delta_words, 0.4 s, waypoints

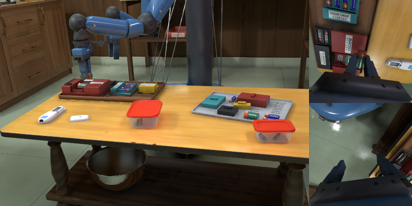R -248 399 1795, -7 99 -9, 36 -6 -93, 94. L -328 391 1430, 1 100 0, -30 1 -95, 25. Base. Camera 505, -2 36 93, 100 6 0

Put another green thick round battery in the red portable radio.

R near 1 tipaway 0 L left 46 down 28 away 22 ccw 1 close 25 B500500500
